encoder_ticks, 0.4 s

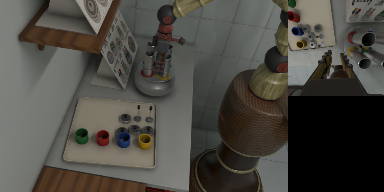R joints 10 6 28 94 0 53 5, 557 -92 249, -1 0 -100, -26 -97 0, 31. Torso joints 251. Camera 883 1023 1168, -17 -70 -69, -98 15 9
2163,2111,2369,3116,2051,2650,2104,31,251

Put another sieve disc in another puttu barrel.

2086,2173,2403,3096,2054,2569,2187,31,251
